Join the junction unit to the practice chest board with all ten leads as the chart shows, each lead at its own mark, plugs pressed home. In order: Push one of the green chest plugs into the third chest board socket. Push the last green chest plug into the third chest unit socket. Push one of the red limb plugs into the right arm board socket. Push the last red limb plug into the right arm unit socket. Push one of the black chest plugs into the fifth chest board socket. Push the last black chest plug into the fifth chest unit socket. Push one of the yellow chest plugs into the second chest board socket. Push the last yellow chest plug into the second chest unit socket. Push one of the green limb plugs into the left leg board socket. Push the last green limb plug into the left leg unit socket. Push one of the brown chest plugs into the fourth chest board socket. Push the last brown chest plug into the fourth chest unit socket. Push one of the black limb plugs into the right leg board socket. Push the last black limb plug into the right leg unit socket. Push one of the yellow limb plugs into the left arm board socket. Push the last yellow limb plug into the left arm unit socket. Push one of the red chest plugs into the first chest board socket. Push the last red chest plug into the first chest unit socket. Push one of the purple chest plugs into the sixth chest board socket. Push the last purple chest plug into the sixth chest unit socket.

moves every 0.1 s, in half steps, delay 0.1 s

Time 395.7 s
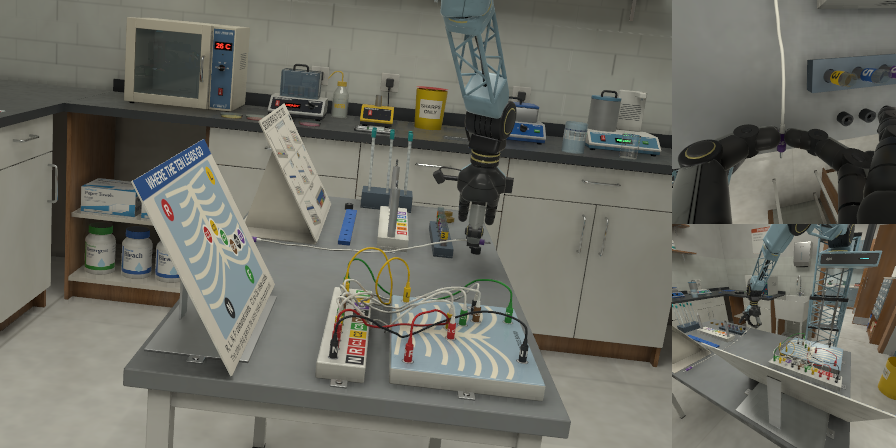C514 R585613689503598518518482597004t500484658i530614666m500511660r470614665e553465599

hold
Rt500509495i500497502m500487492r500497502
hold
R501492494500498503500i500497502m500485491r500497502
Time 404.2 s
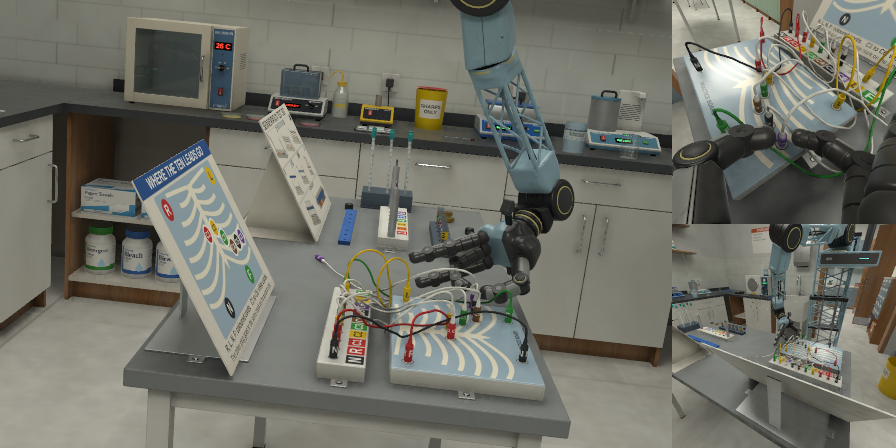C514 R571615599447555435423500564016t500479658i530625657m500519660r470623659e559478610

hold
hold
hold
Rt500503500m500497500r500502498
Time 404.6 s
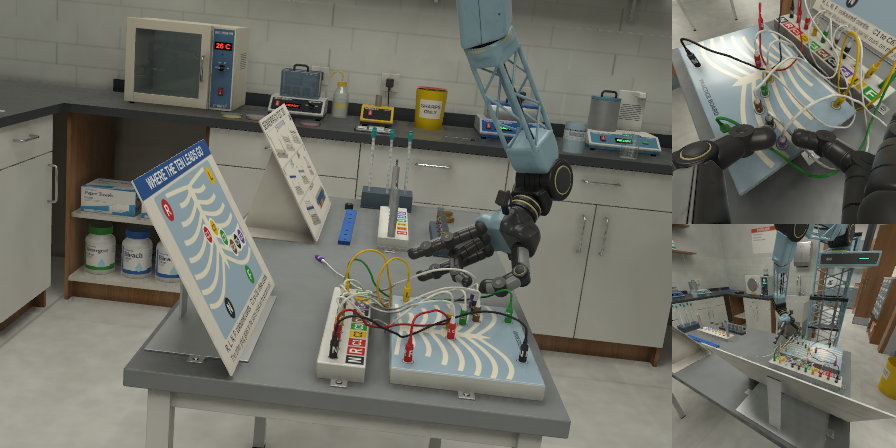C514 R571613599450563440423500564016t500479658i530625657m500519660r470623659e555471604

Rt500505500m500495500
hold
Rt500504500m500495500
Rt500503500m500495500
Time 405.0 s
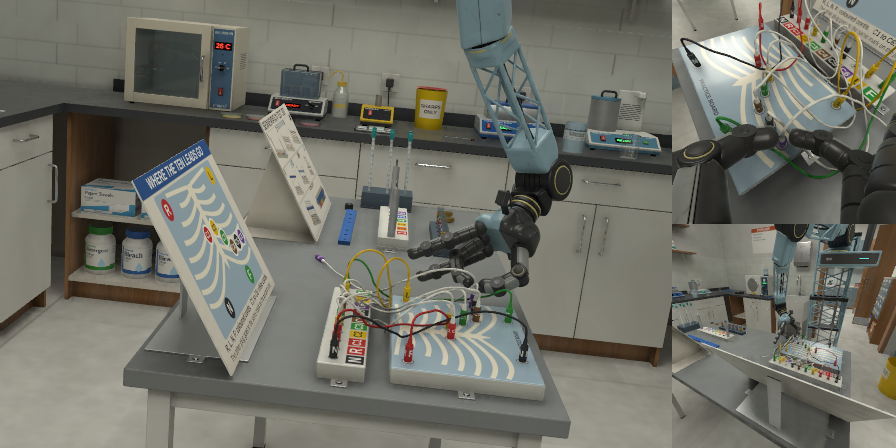C514 R571613599451563440423500564009t500483658i530625657m500515660r470622660e555472604

Rt500503500m500495500
Rt500504500m500495500
Rt500504500m500495500
Rt500504500m500495500
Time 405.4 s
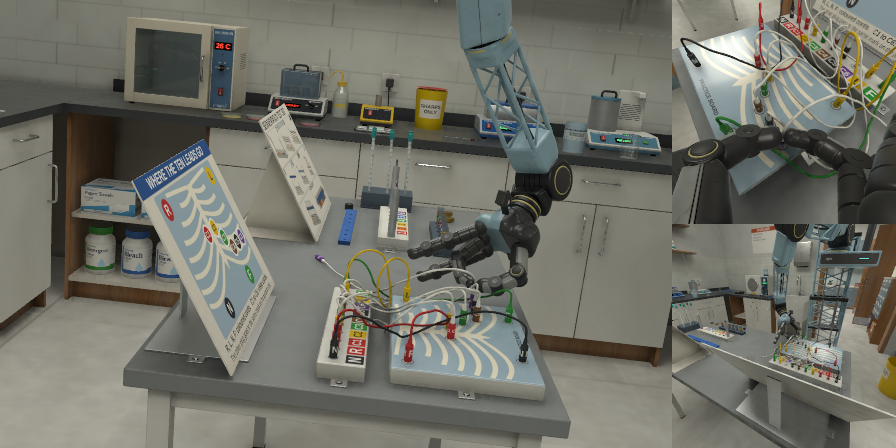C514 R571613599451563440423500564000t500486658i530625657m500509660r470622660e555472604

R500504500t500505500m500495500
R498510501t500503498m500495497
R498514501t500509494i500497503m500487491r500499500
R500516500t500514491i500493506m500479486r500496503
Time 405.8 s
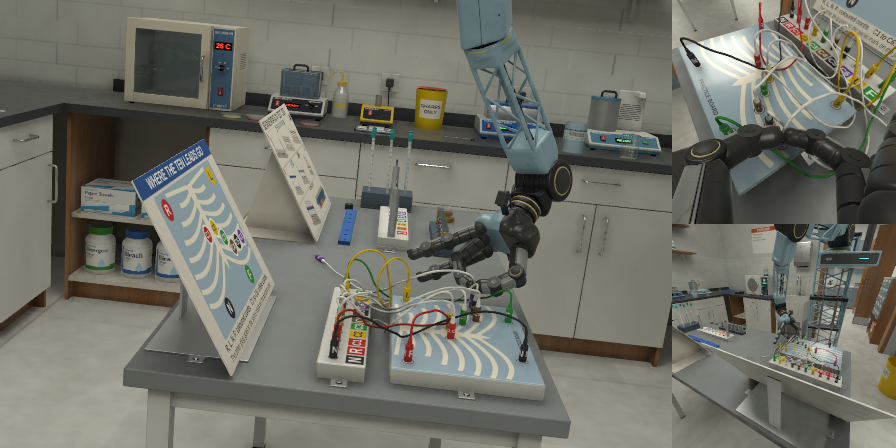C514 R571613599451563440423500563000t500487659i530624657m500508661r470622660e555472604

R500518500t500518488i500490508m500473481r500493505
R500518500t500519488m500472480r500494504
R501518502i500492506r500496503
R504518505i500492505
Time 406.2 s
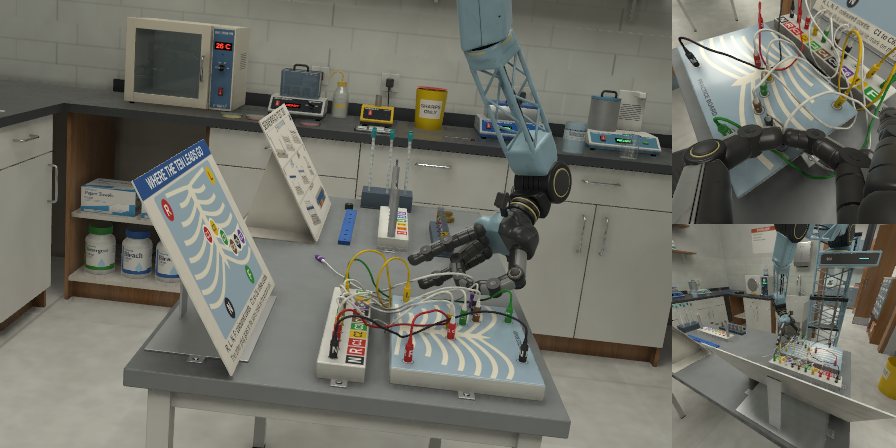C514 R571614599450563440423500563000t500487658i530615665m500508660r470608670e555472604

R505518506i500492505r500501499
Ri500492505
R505518506i500492505
Ri500492504
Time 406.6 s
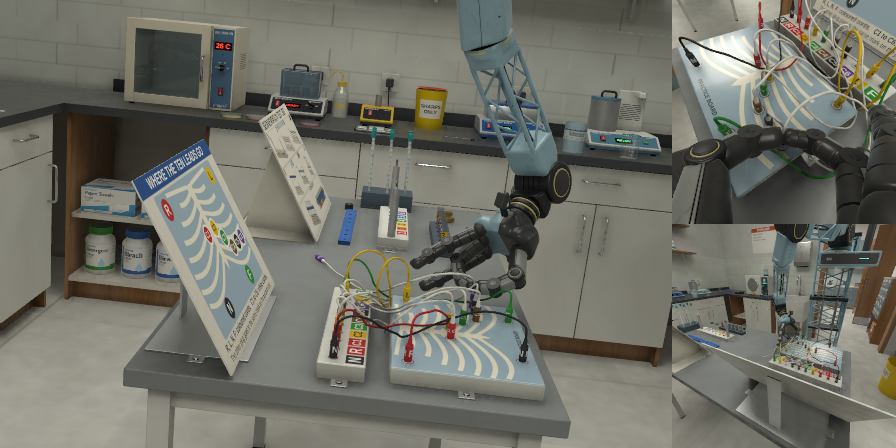C514 R571614599450563440423500563000t500487658i530605671m500508660r470605672e555473605

hold
hold
R504520502i500496502r500504497
R502520499
R500520500
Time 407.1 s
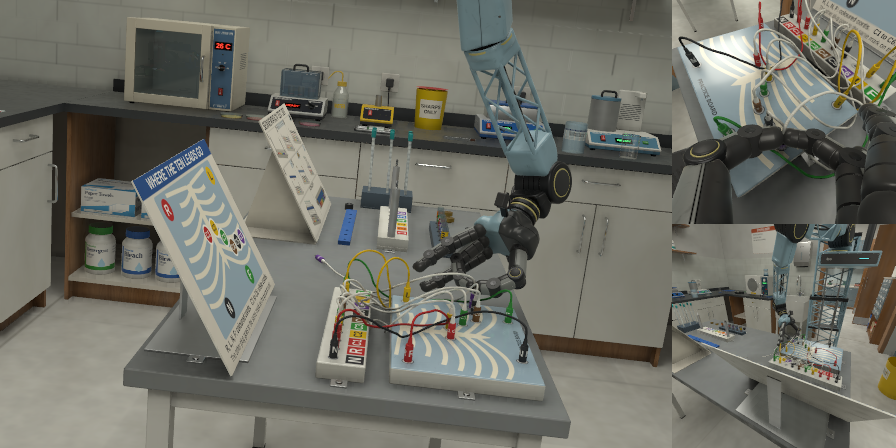C514 R571614599450563440423500564000t500488658i530597675m500508660r470603674e555473605

R497520502t500515490i500499500m500476484r500506496
R502520506t500515491i500501499m500476485r500507495
R505520511
R506520508t500516490i500502499m500475484
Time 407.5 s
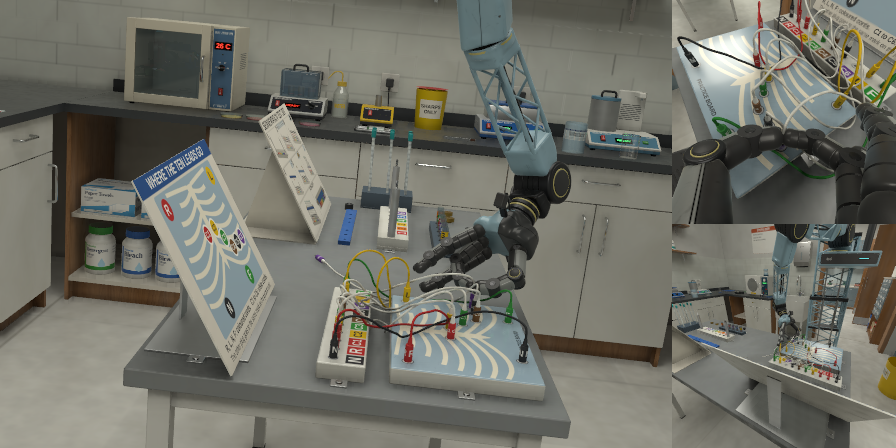C514 R571614599450563440423500564000t500488658i530595676m500507659r470602674e555472604

R506520505
R505520504t500517489m500474482
hold
Rt500518489i500499501m500473482r500506496
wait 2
R504516505t500515490i500501499m500476484r500503498
R504510505t500506495i500513493m500489492r500513491
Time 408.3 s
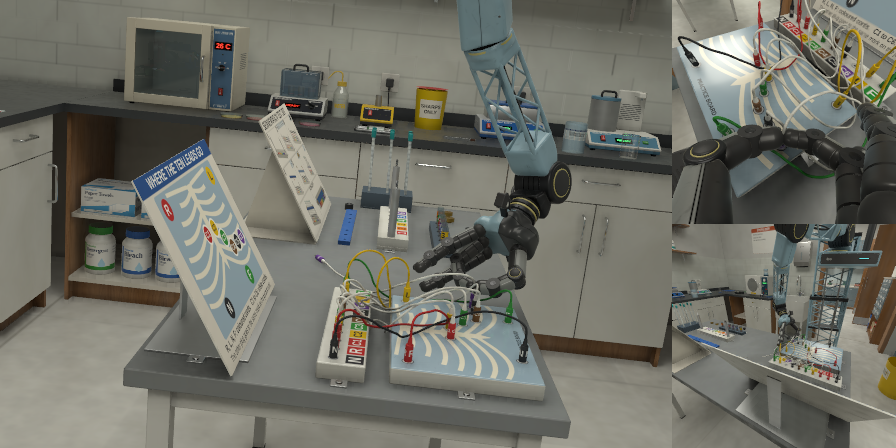C514 R571614599450563440423500564000t500488658i530596676m500507659r470603673e555472605

R505506504t500496499i500523486m500505499r500520485e498506494
R505500504t500492501i500521486m500511501r500517487
R505488504t500491501i500515489m500512501r500510492
R504474505500500500500t500494501i500510492m500509502
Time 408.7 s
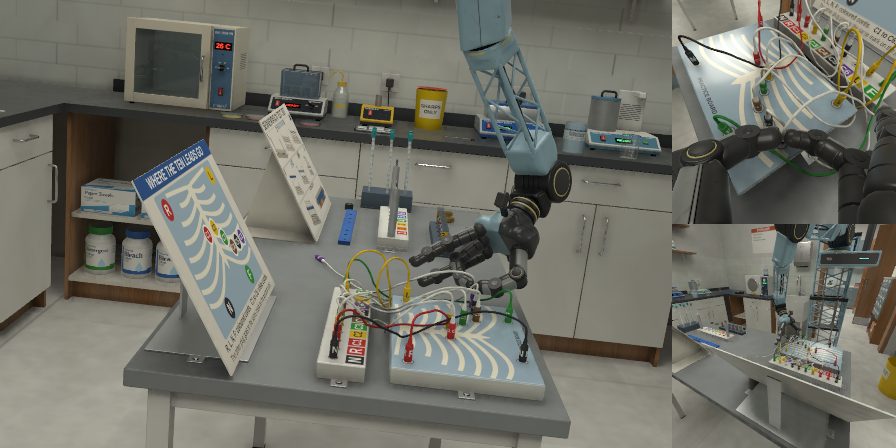C514 R571614599451563440423500564004t500484657i530615665m500511659r470617664e555473604

R512464513i500506495m500503500r500505496
R519462523r500505496
R528466534t500501500m500499500r500505496
R531472539t500501500r500504496
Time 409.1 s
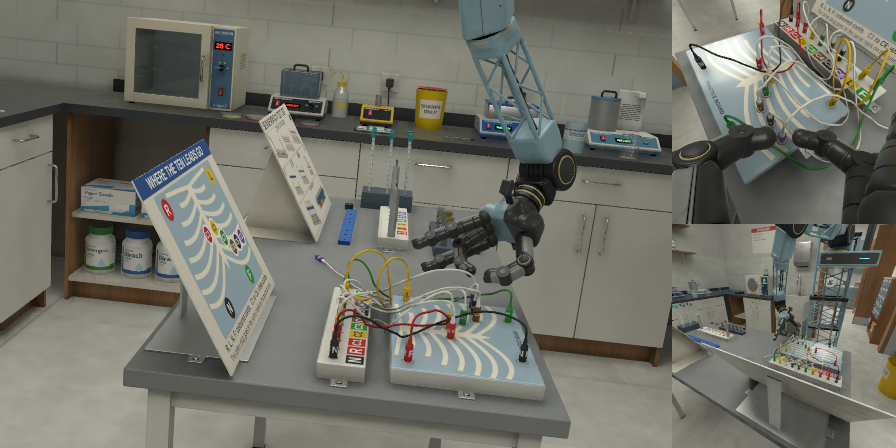C514 R573607602451564441423500564017t500479658i530624657m500519660r470621660e555467605

R526482533
R518490521
hold
R501500502
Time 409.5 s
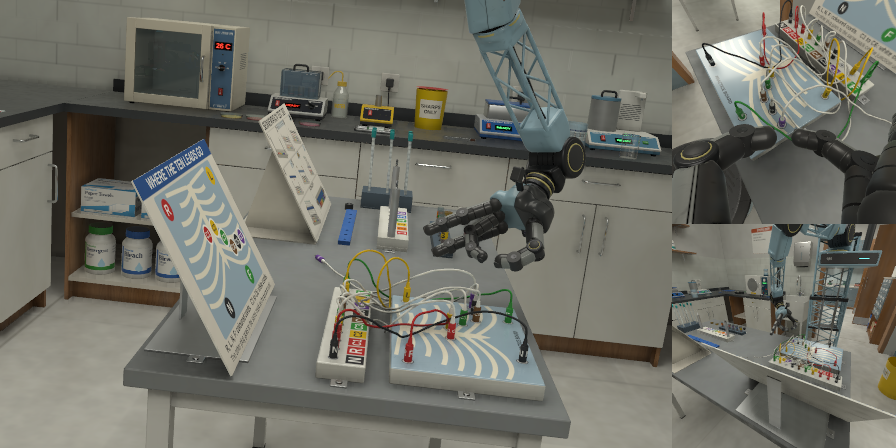C514 R579603608451563440423500564016t500480658i530625657m500519660r470625657e557466610

hold
hold
R496494505502496499500t500498500m500502500
R487484512505490496500t500496500m500504500e488482474
R470468524511480495500t500496500e478462449
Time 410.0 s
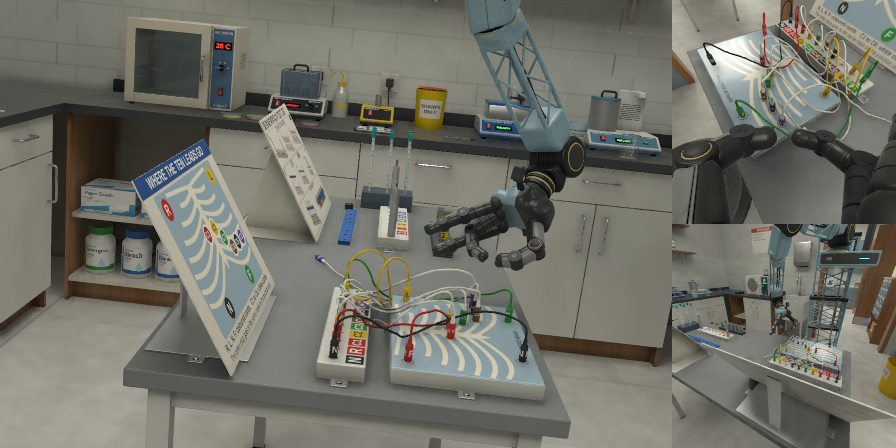C514 R579603609451564440422500563016t500479658i530625657m500519660r470625657e557465610

R456458535517470493500
R435448553525458490500
R416450569532450489500
R395464584539442492500
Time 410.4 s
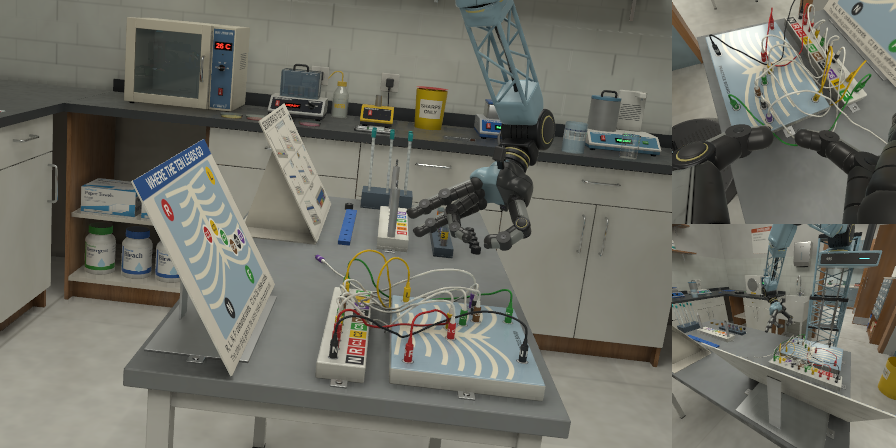C514 R571595616466572439412498547023t500476658i530625657m500522660r470625657e553456598

R387484593541438495500e480502411
R382496596542436499500
R385500597542438504500
R386498595541440509500
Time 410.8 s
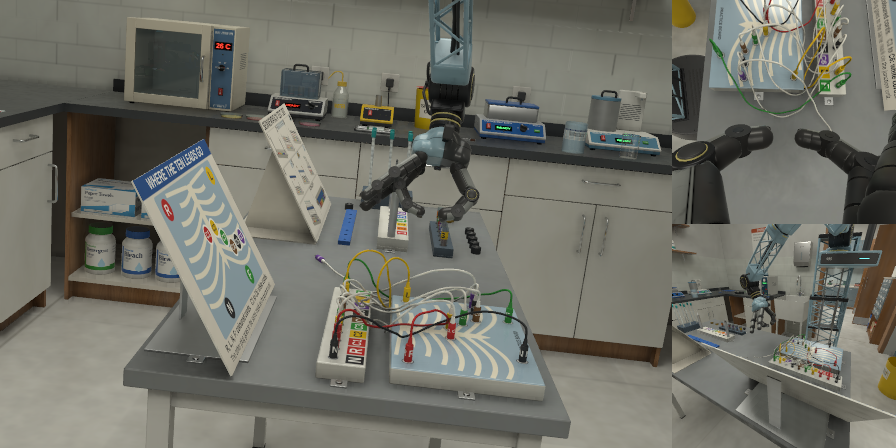C514 R550590634493587452400495506024t500475658i530625657m500522660r470625656e548454582

R386500595539442513500
R386500595536444518500
R389502596533448521500
R395504594528454522500
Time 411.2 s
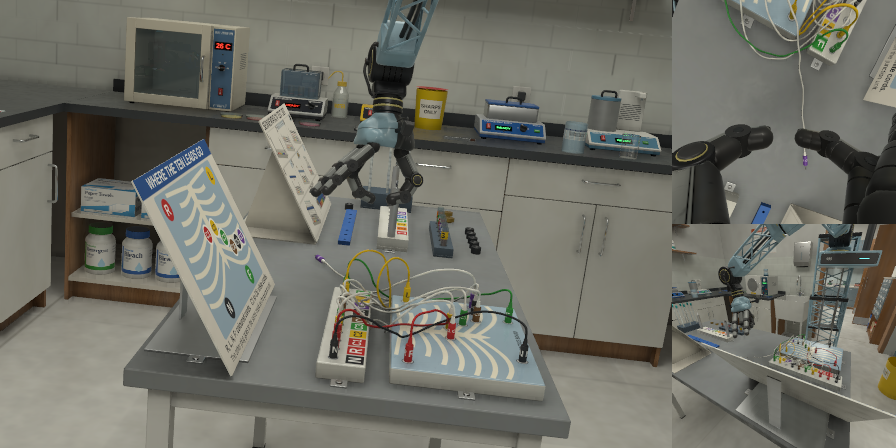C514 R527590653501597474407492464024t500475658i530625657m500522660r470625656e548459578

R404514585524460520500
R425528570517470517500
R445540553513478515500
R466536535508488511500
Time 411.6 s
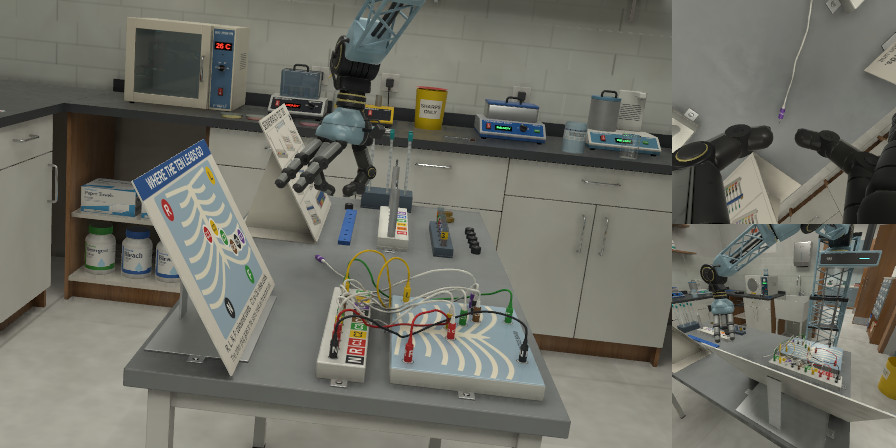C514 R508593670496599488423489438024t500475658i530625657m500522660r470625656e549467586

R479526518505494506500
R491512509504498505500
hold
hold
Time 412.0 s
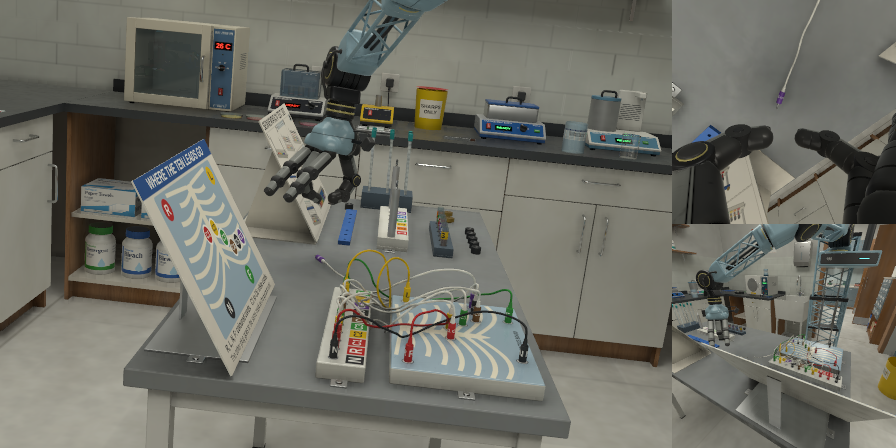C514 R503598675492599492427488432024t500475658i530625657m500522660r470625656e551472590

hold
hold
R500510497500504500500
R501522494500510500500
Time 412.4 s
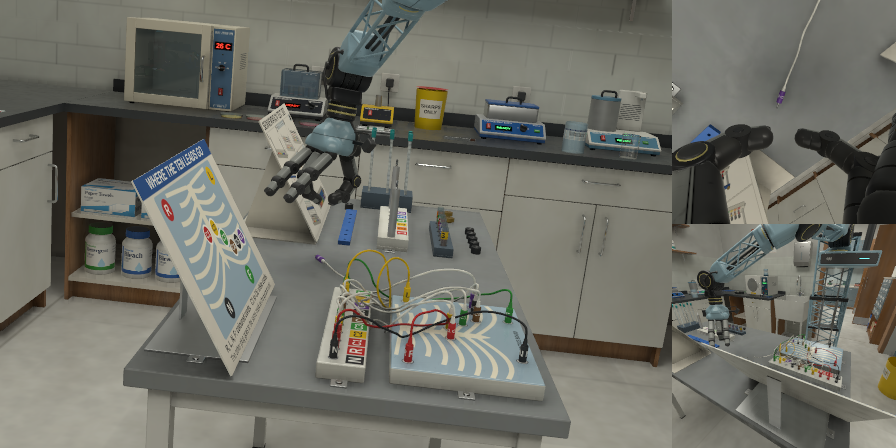C514 R503598675491599492427488432024t500475658i530625657m500522660r470625656e551472590

R502542486500520500500
R503560480500530500500
R504580475500536500500
R503590478500536500500
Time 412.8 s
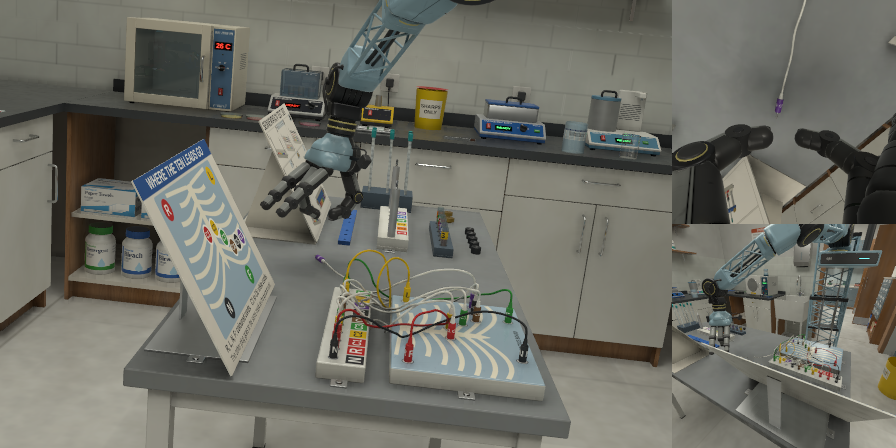C514 R503608672490599493417488445024t500475658i530625657m500522660r470625656e551476589

R503586483500526500500
R503572490501514502500
R500550497
R502534499
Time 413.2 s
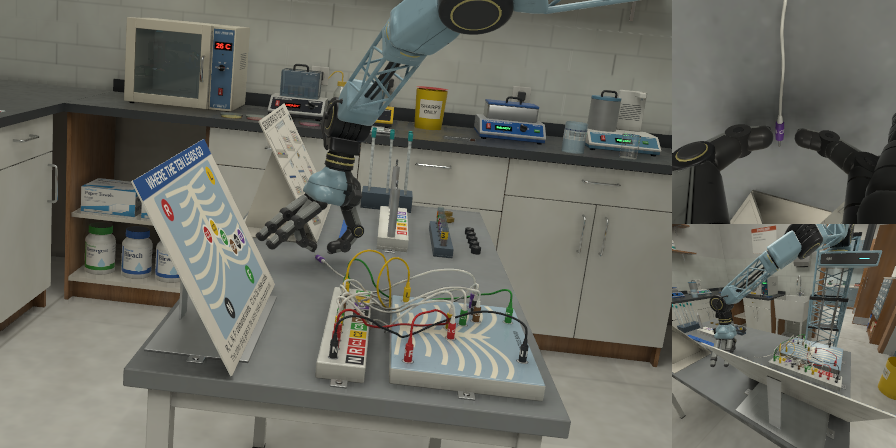C514 R504624670489599495410488459024t500475658i530625657m500522660r470625656e553487589

R500522500
R500516500
R499508498
hold
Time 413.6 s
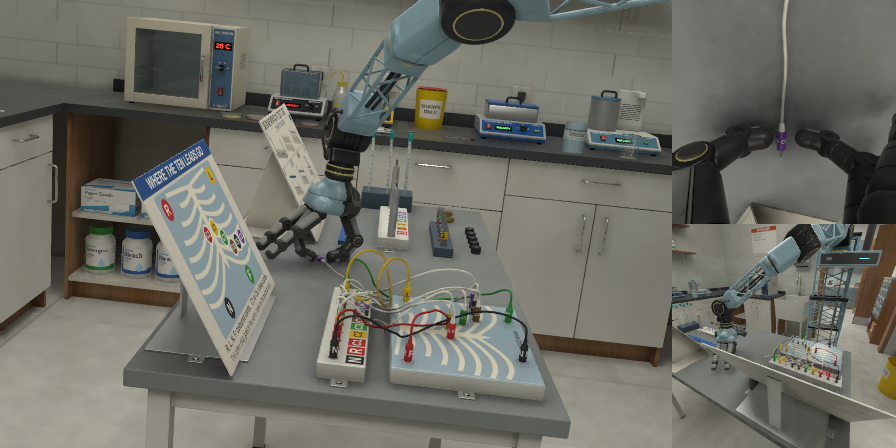C514 R504628670489599495410488459023t500476657i530625657m500522660r470625656e554491590

Rt500499501
R499504498
Rt500498502
Rt500504501m500497500
Rm500495500
Rt500504501
Rt500503501m500495500
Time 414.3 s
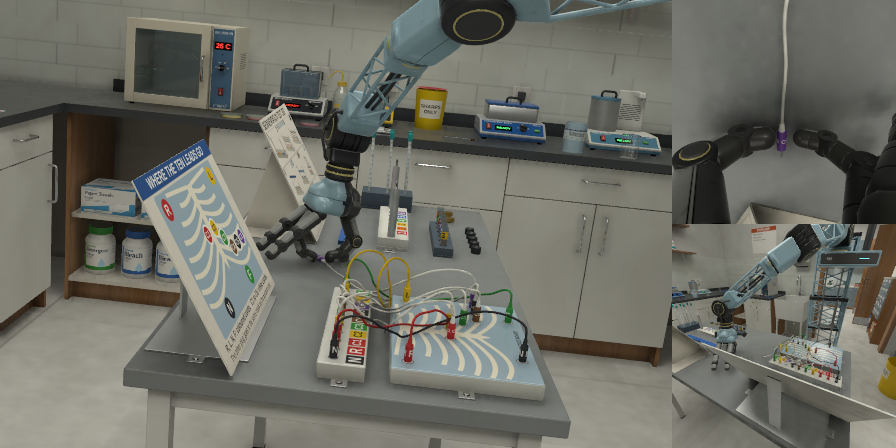C514 R504628670489599496410488459017t500479657i530625657m500519660r470625656e554491590

Rm500495500
Rt500502501m500495500
Rt500503501m500495500
Rt500503501m500495500
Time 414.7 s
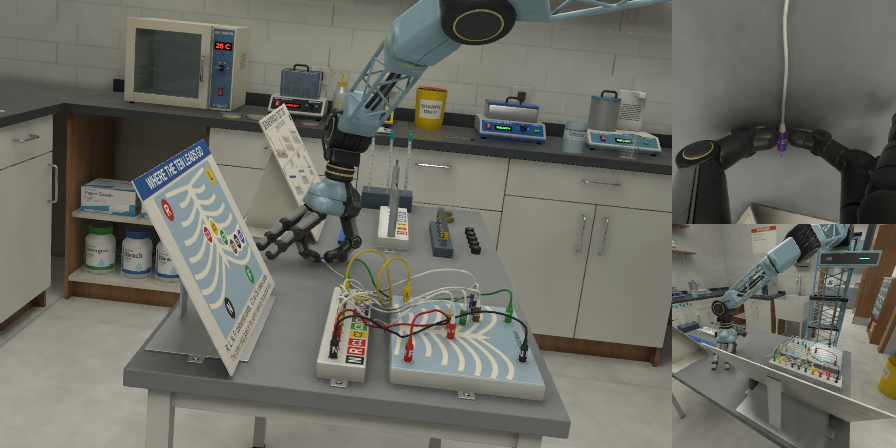C514 R504628670489599496410488459009t500482657i530625657m500514660r470625656e554491590

Rt500503501m500495500
Rt500501499i500498502m500495497r500498502
R500502497i500496504r500495504
R500498497t500502499i500495504m500494497r500494505
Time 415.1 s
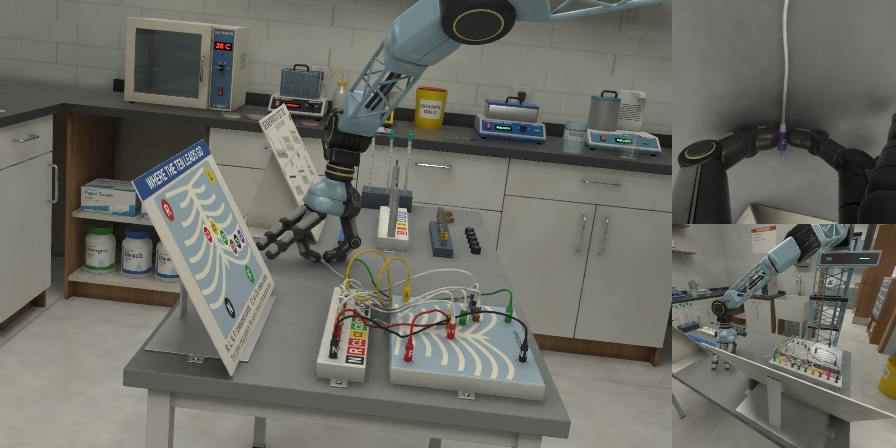C514 R504628670489599496410488459005t500483657i530624657m500512660r470624657e554491590

R500488497t500503499i500497502r500495504
R500478500i500499501r500497503
R500464500t500504499i500498502r500498502
R500450500t500504498i500496503m500494497r500497502
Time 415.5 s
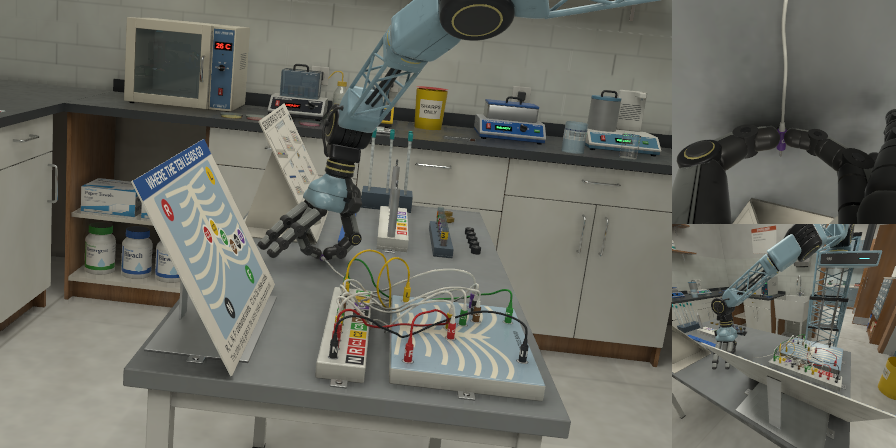C514 R504625670489599495410488459004t500483657i530621660m500510660r470619662e553490589

R500446500t500505498i500498501r500497502
R500452500i500499501m500492496r500497502
R502470499t500506497i500497502r500498502
R500484500499500498500i500495503m500491495r500497502
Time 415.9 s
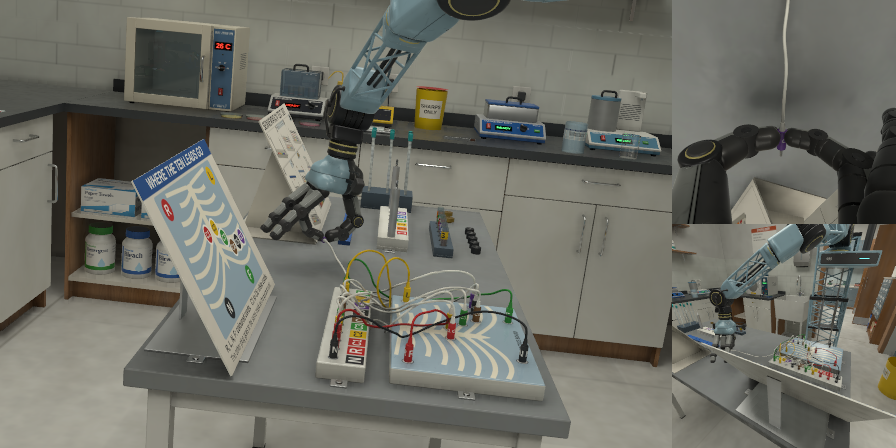C514 R504615669488599496410488459004t500484658i530618663m500510660r470615664e551482586

Rt500507496i500498501m500490494
Ri500498502m500489494r500497502
hold
Rt500508496i500496503m500487493r500498501
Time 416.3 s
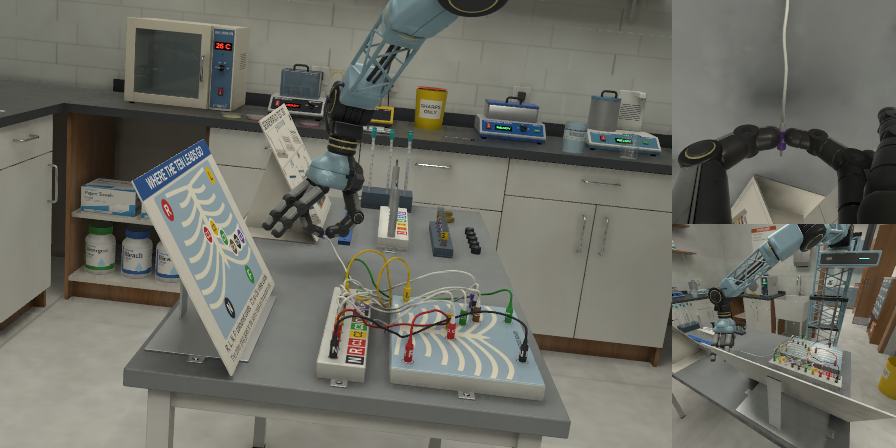C514 R504614670489599495410488459003t500484658i530614665m500510660r470612667e551481586

Rt500509495i500499500r500498501e500488510
Re501464529
Rt500510494i500498501m500485491r500498501e503450542
R498496501i500496503r500498502e506450545
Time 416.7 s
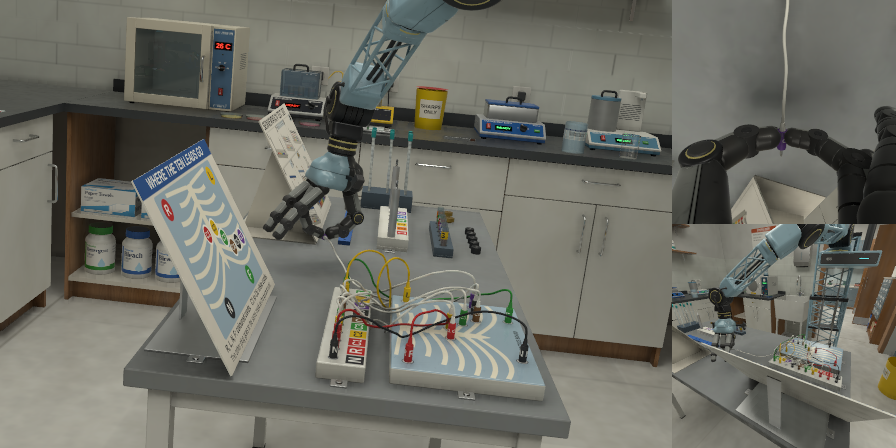C514 R504615670489599495410488459003t500484658i530612667m500510661r470610668e551478589

Ri500495503m500484490r500498502e508456541
R497498500e511460542
Rt500511493i500497501m500483489r500497501e512464543
Re515464544
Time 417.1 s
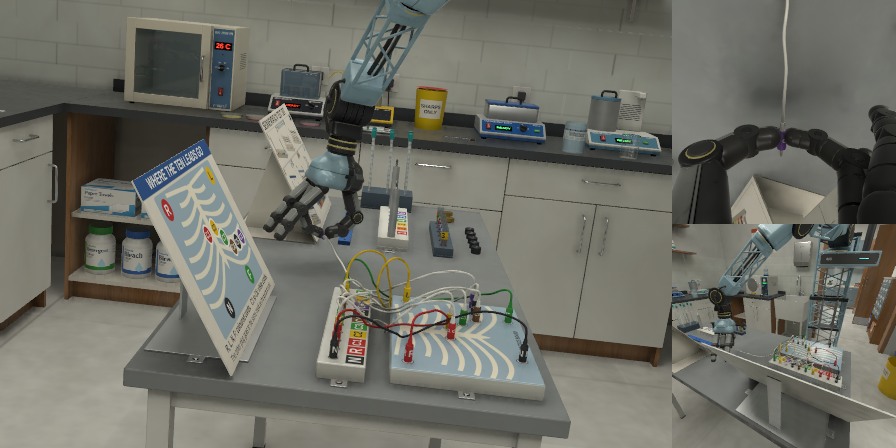C514 R504615669489599495410488459003t500484658i530607670m500510661r470608670e552469597

R501498502t500512493i500498501m500481488r500497501
Re517468547
Rt500513492i500498502m500480487r500498502e521468552
Re523466552
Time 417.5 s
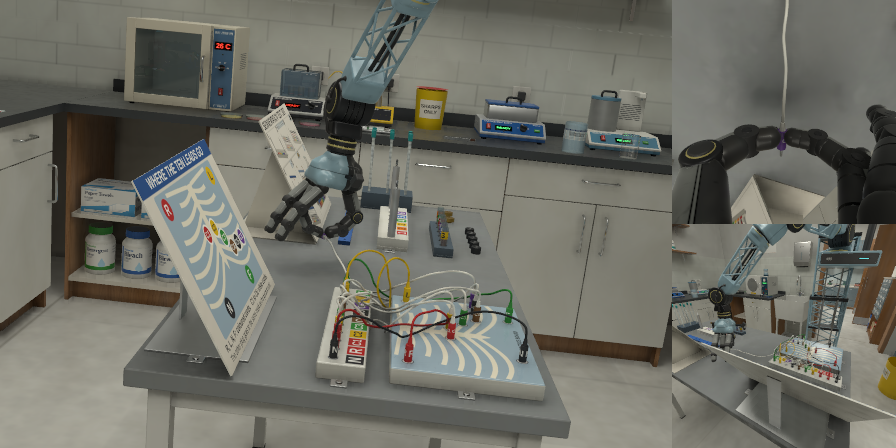C514 R504615669489599495410488459003t500484658i530605671m500510661r470605671e555463605

R500496500t500514491i500497502m500479486r500497502
R498500497500500500500
Rt500515491i500497501m500477485
Rt500515490i500497501m500477484r500498501
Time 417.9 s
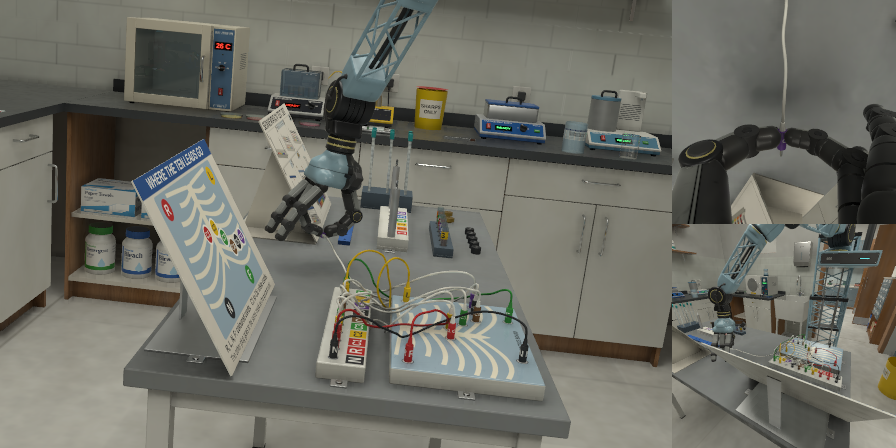C514 R503614669489599495410488459003t500484658i530602673m500510661r470602673e557460610

R501500502
Rt500516490i500498501m500475483r500497501e536468570
R500498500
Rt500517489i500498501m500474482r500497501
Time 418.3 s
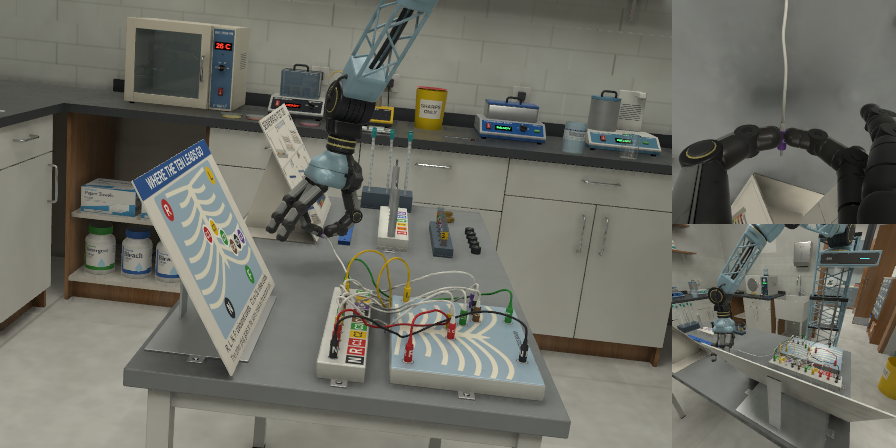C514 R504614670489599495410488459003t500484658i530599674m500511661r470599674e557460610

Rt500517488i500497501m500473480r500498501
R500500500
Ri500498501r500498501
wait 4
R502492496
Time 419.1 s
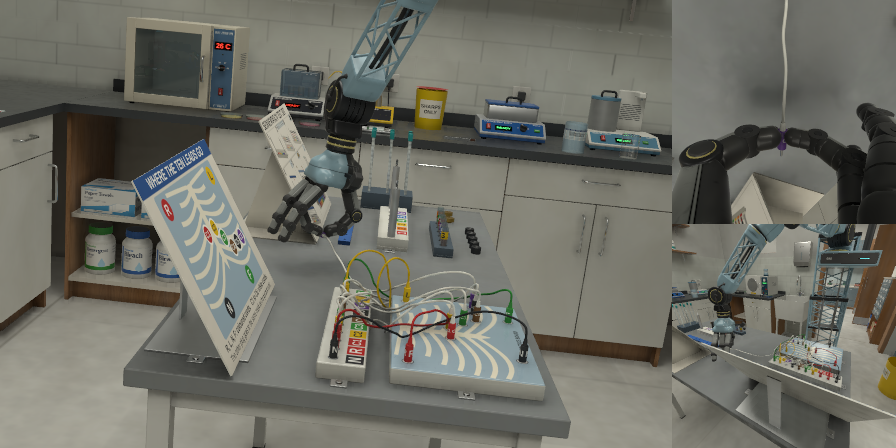C514 R503614670489599495410488459003t500485658i530596676m500511661r470596675e557460610

R505482489496500498500
R508466477489500495500
R512452466483500490500
R518436450476502488500
